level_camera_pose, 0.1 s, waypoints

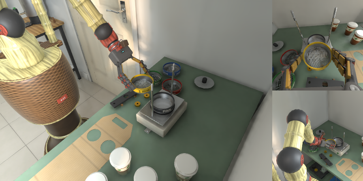R -18 521 608, 55 65 -52, -69 0 -73, 102. Base. Camera 675, -5 69 72, 100 7 0
R496630402555565448431500427102 B500500500

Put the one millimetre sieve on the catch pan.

R499630399555565447431499427091 B500499500
